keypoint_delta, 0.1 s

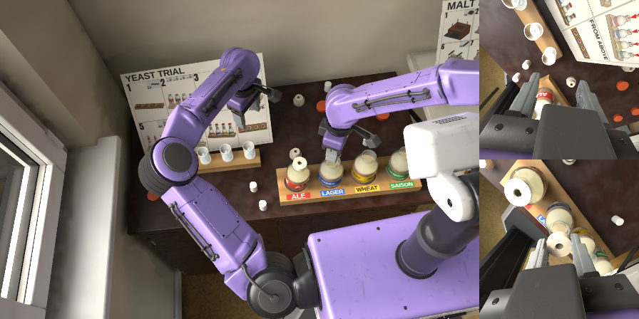R 143 988 534, -1 100 0, 44 0 90, 37. L -82 966 648, 0 100 0, 58 0 81, 58. Base. Camera 1193, -10 88 47, 99 11 0

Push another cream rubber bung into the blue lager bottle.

R500507500517501532485500467 L501500500500500501500500501 B500500500
